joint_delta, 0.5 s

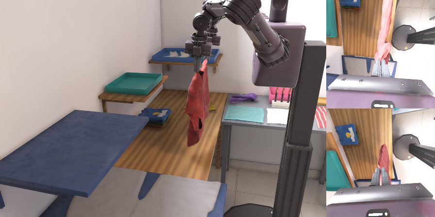R joints 148 45 -117 130 -72 34 84, 380 -147 1285, 12 7 -99, -99 2 -12, 5. L joints 149 48 -117 128 -74 37 -100, 382 155 1300, 9 -11 -99, -100 -1 -9, 3. Torso joints 898. Base. Camera 161 1365 1624, 28 -88 -39, -96 -29 -3

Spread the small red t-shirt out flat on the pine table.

R488509513524489578510502 L520516499525480590498502 B500500500
